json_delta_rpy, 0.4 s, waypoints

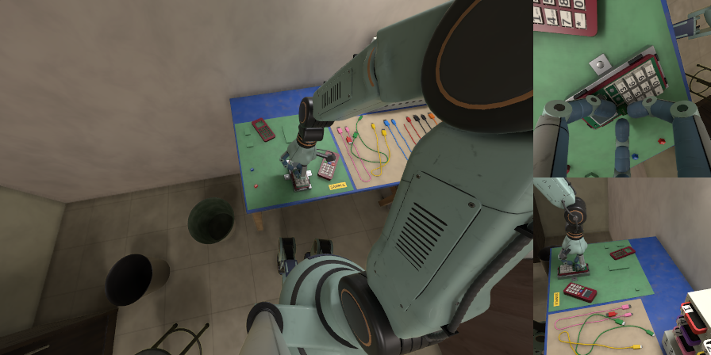R 329 123 34, -16 8 -98, -67 72 16, 16, tips 0 -17 133, 13 8 133, -13 8 133. Base. Camera 35 213 619, 41 2 -91, 5 -100 0

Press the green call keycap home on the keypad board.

{"arm": {"position": {"x": 0.3, "y": 0.8, "z": 1.9}, "rotation": {"roll": -0.9, "pitch": -2.0, "yaw": 0.0}, "grip": 0.13, "thumb": {"thumb_x": 0.0, "thumb_y": -1.0, "thumb_z": -0.1}, "index": {"index_x": 0.7, "index_y": 0.8, "index_z": 0.1}, "middle": {"middle_x": -1.0, "middle_y": 0.8, "middle_z": 0.1}}, "base": {"forward": -0.1, "left": 0.0, "turn_left": 0.0}}
